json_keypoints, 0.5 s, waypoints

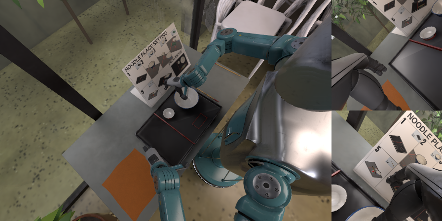R 472 -64 937, -1 3 -100, 99 -16 -1, 96, tips 15 -10 124, 21 102 126, 4 104 126. L 385 290 954, 0 0 -100, -92 38 0, 96, tips 15 12 123, 21 -106 124, 4 -106 125. Base. Camera 272 322 1681, 23 -33 -91, -89 -46 -6
{"right": {"points": [472.9, -67.2, 1056.5, 414.7, -54.7, 937.2, 529.2, -73.2, 935.8], "thumb": [15.1, -10.2, 123.6], "index": [20.9, 101.8, 125.5], "middle": [3.9, 103.9, 125.7]}, "left": {"points": [385.0, 290.5, 1074.2, 331.5, 312.7, 954.2, 438.6, 268.1, 954.3], "thumb": [15.2, 12.0, 123.1], "index": [21.2, -105.7, 124.2], "middle": [4.1, -106.2, 125.3]}, "base": [0.0, 0.0, 0.000]}

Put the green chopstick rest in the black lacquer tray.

{"right": {"points": [459.0, -256.9, 1086.8, 400.0, -248.8, 967.6, 515.3, -260.9, 966.0], "thumb": [15.2, -10.3, 123.6], "index": [20.9, 103.8, 125.3], "middle": [3.9, 104.2, 125.7]}, "left": {"points": [384.9, 290.6, 1074.5, 331.4, 312.9, 954.4, 438.5, 268.3, 954.5]}, "base": [-0.1, 0.3, 0.000]}
